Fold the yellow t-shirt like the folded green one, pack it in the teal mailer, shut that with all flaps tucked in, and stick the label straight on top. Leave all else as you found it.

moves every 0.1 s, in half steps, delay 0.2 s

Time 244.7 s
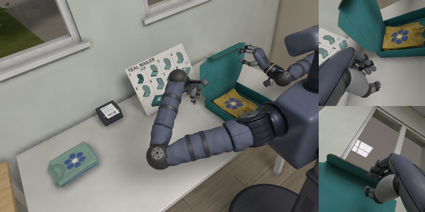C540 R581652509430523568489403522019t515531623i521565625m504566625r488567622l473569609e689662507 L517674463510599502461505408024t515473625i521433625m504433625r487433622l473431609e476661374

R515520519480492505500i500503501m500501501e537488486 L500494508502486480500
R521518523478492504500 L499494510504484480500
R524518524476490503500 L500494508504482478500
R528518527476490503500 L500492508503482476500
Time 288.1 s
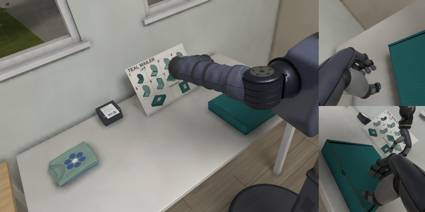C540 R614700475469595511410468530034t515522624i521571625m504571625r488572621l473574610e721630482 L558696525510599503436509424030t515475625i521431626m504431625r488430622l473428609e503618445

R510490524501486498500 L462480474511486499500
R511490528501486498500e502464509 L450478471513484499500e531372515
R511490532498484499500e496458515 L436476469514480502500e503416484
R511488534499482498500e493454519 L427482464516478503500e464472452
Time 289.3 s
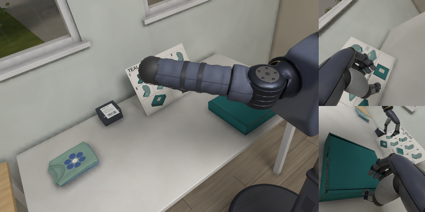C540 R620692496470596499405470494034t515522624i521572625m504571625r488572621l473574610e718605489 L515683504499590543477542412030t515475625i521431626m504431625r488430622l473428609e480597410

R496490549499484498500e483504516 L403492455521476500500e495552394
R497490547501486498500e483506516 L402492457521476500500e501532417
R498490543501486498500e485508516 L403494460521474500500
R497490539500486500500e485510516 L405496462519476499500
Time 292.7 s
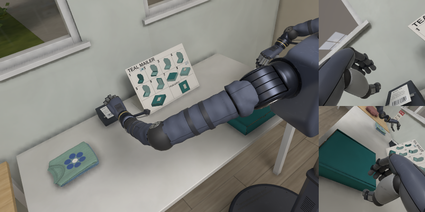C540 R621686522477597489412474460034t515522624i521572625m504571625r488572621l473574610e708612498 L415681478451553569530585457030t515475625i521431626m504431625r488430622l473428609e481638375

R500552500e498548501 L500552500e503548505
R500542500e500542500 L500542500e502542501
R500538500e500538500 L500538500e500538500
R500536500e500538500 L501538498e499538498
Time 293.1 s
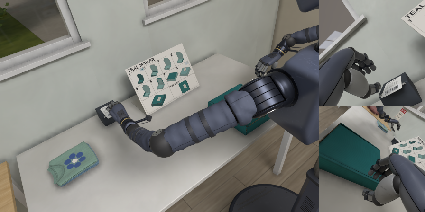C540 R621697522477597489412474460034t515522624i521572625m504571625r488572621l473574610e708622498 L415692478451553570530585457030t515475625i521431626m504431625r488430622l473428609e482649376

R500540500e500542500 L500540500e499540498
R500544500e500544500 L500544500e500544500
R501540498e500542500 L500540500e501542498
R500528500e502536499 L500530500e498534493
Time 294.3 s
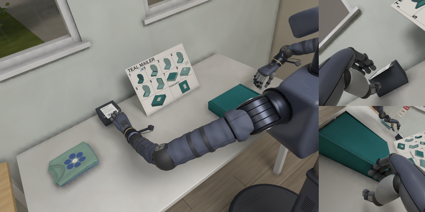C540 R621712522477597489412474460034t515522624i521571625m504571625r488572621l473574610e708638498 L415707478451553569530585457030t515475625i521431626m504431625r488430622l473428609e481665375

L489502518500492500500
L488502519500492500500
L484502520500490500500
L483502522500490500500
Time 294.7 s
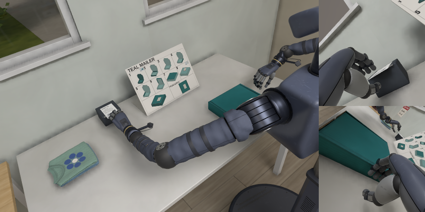C540 R621712522477597489412474460034t515522624i521571625m504571625r488572621l473574610e708638498 L412708481448553567533585458030t515475625i521431626m504431625r488430622l473428609e482667379

L485504525498490499500
L483504524500492500500
L483504522500494500500
L486502519500494500500
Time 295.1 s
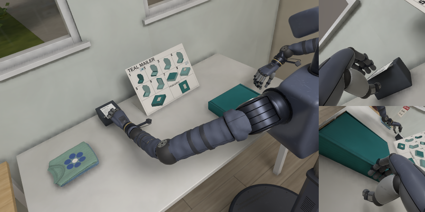C540 R621712522477597489412474460034t515522624i521571625m504571625r488572621l473574610e708638498 L408708486444553563536585461030t515475625i521431626m504431625r488430622l473428609e483670385

L489502518
L490500514500496500500
L493500510
L496500507
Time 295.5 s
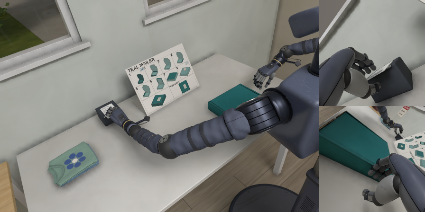C540 R621712522477597489412474460034t515522624i521571625m504571625r488572621l473574610e708638498 L405709490442553561537585462030t515475625i521431626m504431625r488430622l473428609e485672393

hold
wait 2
Lt500493500i500506500m500505500r500506500l500505500
hold
Lt500494500i500506500m500505500r500506500l500505500
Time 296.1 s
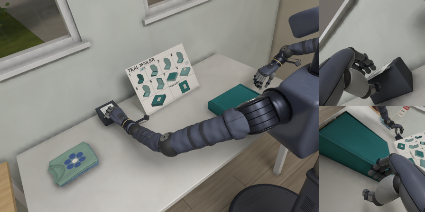C540 R621712522477597489412474460034t515522624i521571625m504571625r488572621l473574610e708638498 L404709492441553560538585462030t515475625i521431626m504431625r488430622l473428609e485673395

Lt500495500i500506500m500505500r500506500l500505500
Lt500495500i500506500m500505500r500506500l500505500
Lt500495500i500506500m500505500r500506500l500504500
Lt500495500i500506500m500505500r500506500l500504500
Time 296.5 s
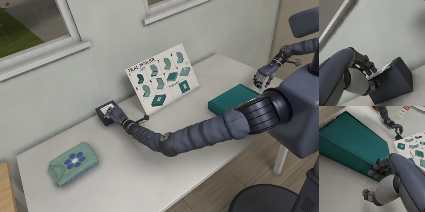C540 R621712522477597489412474460034t515522624i521571625m504571625r488572621l473574610e708638498 L404709492441553560538585462015t515468625i521438626m504437625r488438622l472434609e485673395

Lt500495500i500505500m500505500r500506500l500504500
Lt500494500i500501499m500506500r500506500l500504500
Lt500497500m500506500l500505500
R500500500 Lt501494498i500506499m500501499r500502499l500508500
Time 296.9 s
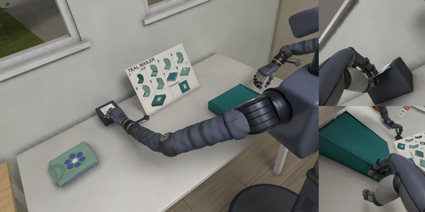C540 R621712522477597489412474460034t515522624i521572625m504571625r488572621l473574610e708638498 L404709492441553561538585462004t515463625i521443626m504443626r487444622l472439609e485673395

Lt501488495i499508498m500502497r500503499
Lt502485494i499509497m501503497
Lr501503499
Lt501488496m500503499r501504498
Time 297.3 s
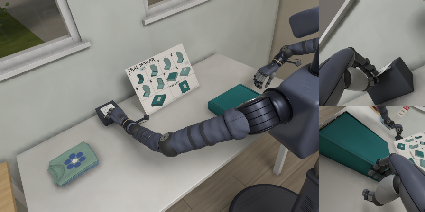C540 R621712522477597489412474460034t515522624i521571625m504571625r488572621l473574610e708638498 L404709492441553561537585462001t515461625i521446626m504444626r487447622l472448609e485673395

Lr501505498
hold
hold
L498504499
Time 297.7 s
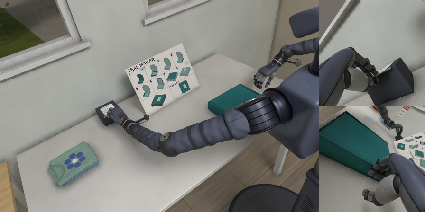C540 R621712522477597489412474460034t515522624i521572625m504571625r488572621l473574610e708638498 L404708492440553561537585463000t515460624i521446626m504445625r487447623l472449609e485673395

L498502499
L501498498
L501494498
L501490498
L501488498
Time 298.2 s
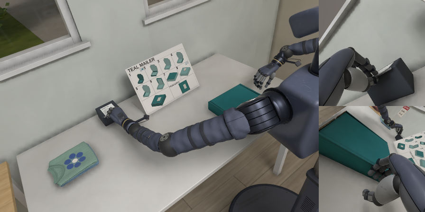C540 R621712522477597489412474460034t515522624i521571625m504571625r488572621l473574610e708638498 L404708492441553561537585462000t515459624i521446626m504445625r487447623l472449609e485672395

L501488498
L501488498
L501488498
L500488500
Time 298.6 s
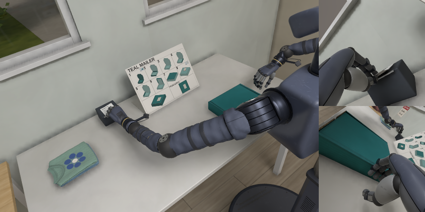C540 R621712522477597489412474460034t515522624i521571625m504571625r488572621l473574610e708638498 L404706491441553560538585462000t515459624i521447626m504446625r487449622l472449609e485672393

L500488500
L500490500t501491497i500508497
L501494498
L500498500
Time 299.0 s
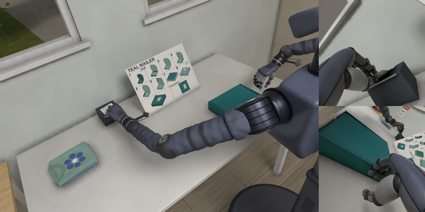C540 R621712522477597489412474460034t515522624i521572625m504571625r488572621l473574610e708638498 L405703491441553560538585462000t515458624i521447626m504446625r488450622l472449609e484671392

hold
hold
hold
R500494500e500492500 L500494500e498490499
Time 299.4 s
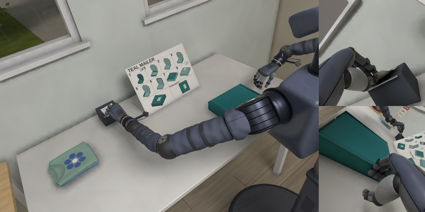C540 R621712522477597489412474460034t515522624i521571625m504571625r488572621l473574610e708638498 L404702491441553560538585462000t515458624i522447625m504446625r488450622l472449609e484671391

R500480500e500480500 L500480500i499508497m501500500e498478499
R500464500e500468500 L500464500e501466498
R501454498e502460499 L501454498e499460496
R501452498e502458499 L501450498e497458495
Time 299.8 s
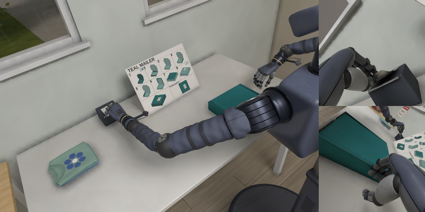C540 R621710522477597489412474460034t515522624i521571625m504571625r488572621l473574610e708636498 L404700491441553561538585462000t515458624i522447625m504446625r488451621l472449609e483668391

R502456501e500460500 L501456498m499503499e499460498
R502462501e500460500 L500462500e502460501
R500462500e498460501 L500462500e501460502
R500458500e499458502 L500456500e500456500
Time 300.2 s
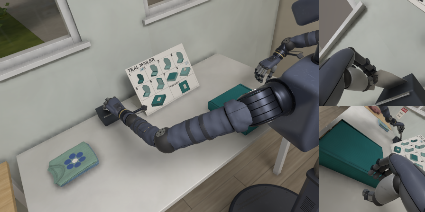C540 R621699522477597489412474460034t515522624i521572625m504571625r488572621l473574610e709627497 L404690491441553561538585462000t515458624i522448625m504445625r488451621l472449609e483659390

R500458500e499458502 L500458500e500456500
R500458500e500460500 L500458500e500460500
R500462500e498462501 L502462501e500462500
R500472500e497464503 L502472501e503464505
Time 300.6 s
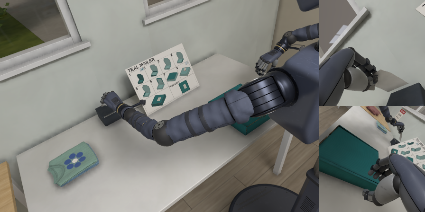C540 R621691522477597489412474460034t515522624i521572625m504571625r488572621l473574610e709618498 L404682491441553561538585462000t515458624i522448625m504445625r488452621l472449609e483650391

Re495478503 L500486500e502478507
R500498500
hold
hold
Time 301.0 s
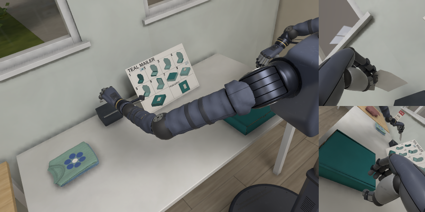C540 R621684522477597489412474460034t515522624i521572625m504571625r488572621l473574610e708610498 L405675491441553561538585462000t515458624i522448625m504445625r488452621l472449609e484643391

hold
R501498498 L514498489
L529500479
L537502473
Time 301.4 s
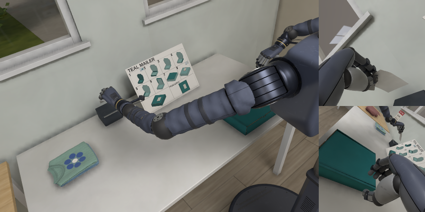C540 R621684522477597489412474460034t515522624i521572625m504571625r488572621l473574610e708611498 L404675491441553560538585462000t515458624i522448625m504445625r488452621l472449609e484643391

L543502473
L548502472
L551504473499498502500
L555504474
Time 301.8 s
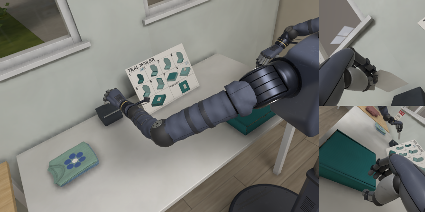C540 R621684522477597489412474460034t515522624i521571625m504571625r488572621l473574610e708610498 L412675486441553560538585462000t515458624i522448625m504445625r488452621l472449609e483642381

L561504476
L564504479
L568504482500502500500
L574504488e499490481
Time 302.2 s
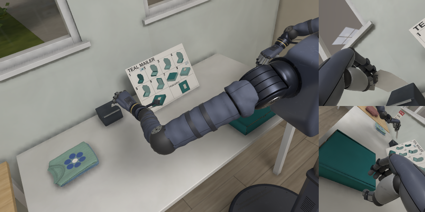C540 R621684522477597489412474460034t515522624i521571625m504571625r488572621l473574610e708610498 L423676481440553560537585462000t515458624i522448625m504445625r488452621l472449609e483640372

L580506496500502500500e499494489
L587506502500502500500t501492498i499508497
L592506506500502500500
L597506509500502500500
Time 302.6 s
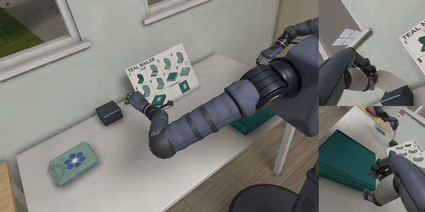C540 R621684522477597489412474460034t515522624i521571625m504571625r488572621l473574610e708611498 L441677478440553560537585462000t515458624i522448625m504445625r488452621l472449609e483638367

L600506514
L604508516500502500500
L606506514500504500500e517538520
L605506512e521540523
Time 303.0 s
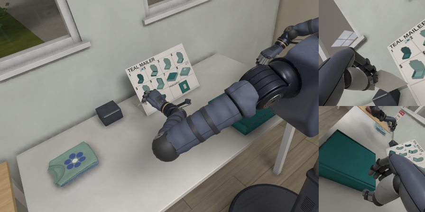C540 R621684522477597489412474460034t515522624i521571625m504571625r488572621l473574610e708611498 L463679480441553561536585462000t515458624i522448625m504445625r488452621l472449609e485643368

L603506511e526548524
L605508510e533556528
L605508510e539558532
L605506512e546558534
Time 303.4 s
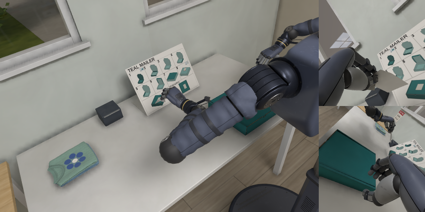C540 R621684522477597489412474460034t515522624i521572625m504571625r488572621l473574610e708610498 L486680483442553562536585461000t515458624i522448625m504445625r488452621l472449609e490653373

L605506512e552558538
L603508511500498500500e557556540
L601508511e561552541
L599508510e564548539
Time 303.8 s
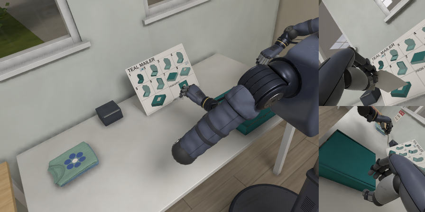C540 R621684522477597489412474460034t515522624i521571625m504571625r488572621l473574610e708611498 L507681485442553562536585461000t515458624i522448625m504445625r488452621l472449609e500666380

L597508509e565544535
L596506507e567540534
L592506506501500498500e568534532
L588508505e568528530
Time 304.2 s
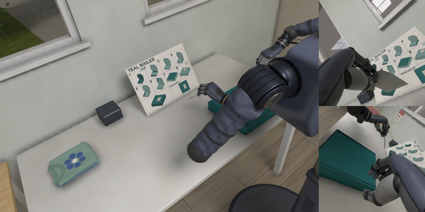C540 R621684522477597489412474460034t515522624i521572625m504571625r488572621l473574610e708611498 L532683487441553561536585461000t515458624i522448625m504445625r488452621l472449609e514677389

L587508502500498500500e569524528
L583506501e567520528
L579506502
L573508500
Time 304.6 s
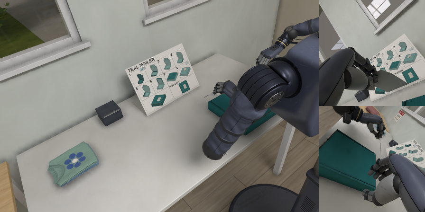C540 R621684522477597489412474460034t515522624i521571625m504571625r488572621l473574610e708610498 L550685489441553561537585462000t515458624i522448625m504445625r488452621l472449609e529684396

L569508499
L563506497500498500500
L559504498
L555504497
